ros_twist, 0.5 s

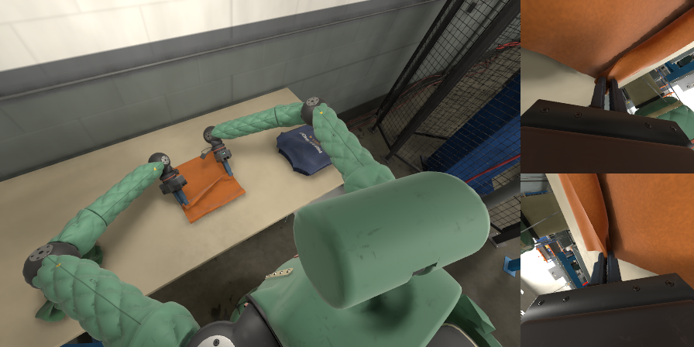R 703 -141 835, -80 2 -61, 61 -2 -80, 4. L 675 116 836, -74 -7 -67, -44 -70 57, 9. Base. Camera 118 198 1828, 42 -39 -82, -58 -81 9

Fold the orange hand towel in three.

right_twist: {linear: {x: 0.008, y: 0.000, z: 0.001}, angular: {x: 0.00, y: 0.00, z: 0.00}}
right_gripper: {position: 0.022}
left_twist: {linear: {x: 0.008, y: -0.001, z: 0.001}, angular: {x: 0.00, y: 0.00, z: 0.00}}
left_gripper: {position: 0.024}
cmd_vel: {linear: {x: 0.000, y: 0.000}, angular: {z: 0.000}}
